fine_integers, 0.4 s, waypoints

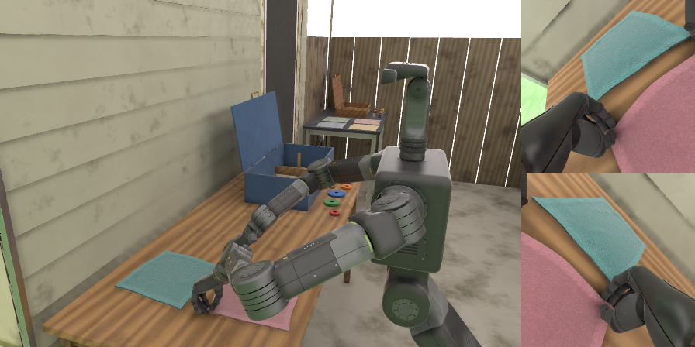R 535 -77 795, -3 -1 -100, 99 16 -4, 6, tips 16 40 121, 21 60 124, 4 61 124, -13 59 122, -28 62 109. L 520 149 795, -3 0 -100, -100 5 3, 3, tips 16 -41 122, 21 -58 124, 4 -60 124, -13 -57 121, -28 -60 110. Base. Camera 15 1083 1572, 33 -89 -31, -94 -35 1
53512,-7683,79507,-20218,-23773,451,580,1603,3988,12108,2114,6019,12404,379,6118,12400,-1265,5945,12170,-2786,6161,10923,52030,14891,79475,21474,-22627,-389,316,1557,-4094,12167,2100,-5825,12400,430,-5995,12411,-1268,-5744,12139,-2784,-5956,10966,0,0,0

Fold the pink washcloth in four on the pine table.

53271,-7704,79455,-20213,-23775,464,137,1607,4263,12123,2114,5876,12408,379,5971,12404,-1265,5820,12171,-2791,6000,10923,51838,14921,79406,21442,-22661,-385,7,1555,-4353,12104,2100,-5568,12398,431,-5849,12405,-1268,-5623,12139,-2785,-5833,10966,-5,-6,0
